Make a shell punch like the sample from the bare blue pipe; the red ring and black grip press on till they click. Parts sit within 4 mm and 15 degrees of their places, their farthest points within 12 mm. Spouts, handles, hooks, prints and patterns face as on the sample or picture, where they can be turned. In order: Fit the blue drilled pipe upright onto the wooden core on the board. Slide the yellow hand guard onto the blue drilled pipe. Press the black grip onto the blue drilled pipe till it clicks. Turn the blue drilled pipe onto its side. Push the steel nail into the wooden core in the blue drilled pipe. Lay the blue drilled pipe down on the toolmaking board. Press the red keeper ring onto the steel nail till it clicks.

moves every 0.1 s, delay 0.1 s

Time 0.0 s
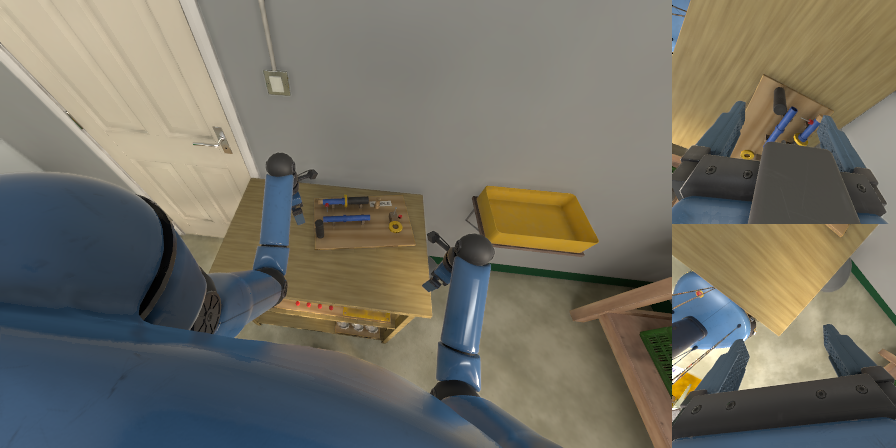C556 R575680320500599513572491569094e557647240 L462673379504599510462492592094e455642298

hold
B501496504
B505485515
B511471529
B515458541
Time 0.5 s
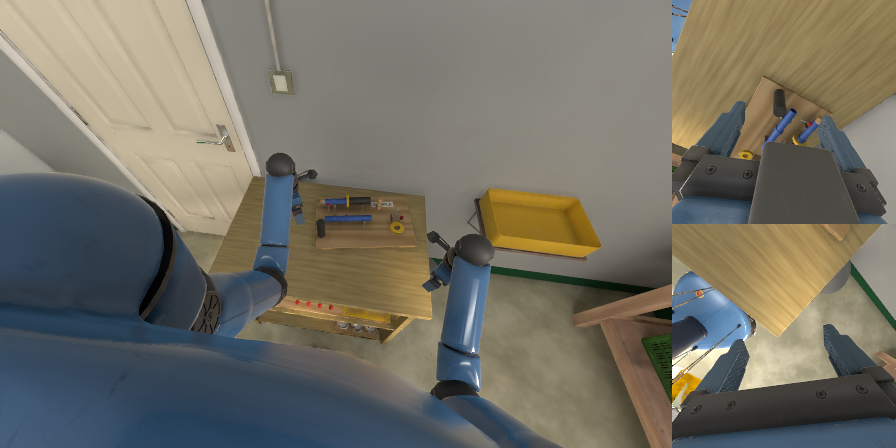C556 R576679320501599513572491569094e558647239 L463673379505599510462493592094e457642299

B518450549
B520447552
B520449550
B517456545
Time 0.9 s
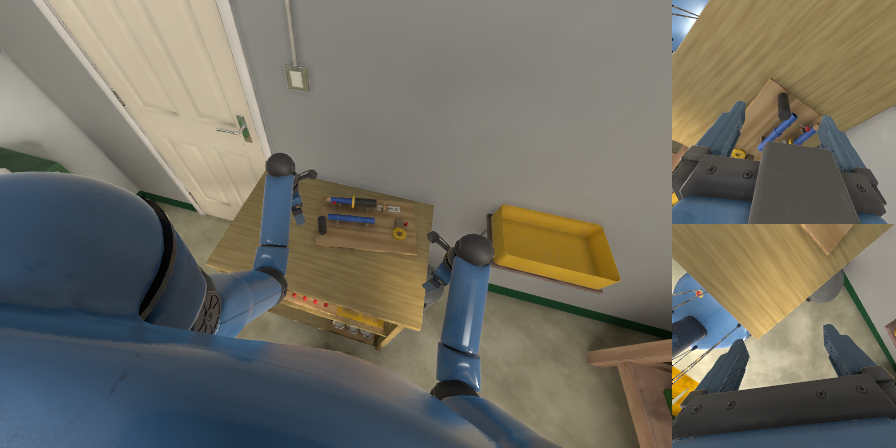C556 R575680321500599513572491569094e552647240 L461673379504599510462492592094e452642300

B512467535
B507480522
B503493509
hold
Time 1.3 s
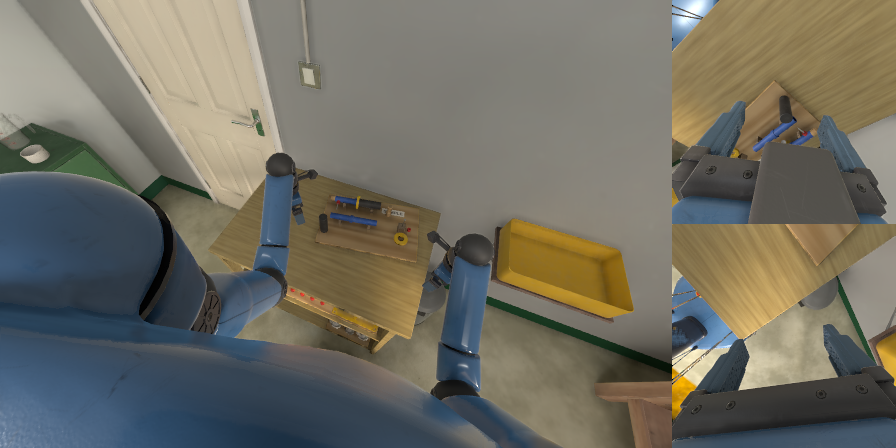C556 R575680320500599512572492569094e555647239 L461673379504599510462492592094e453642298

B499501500
B500498502
B501496503
B502495504
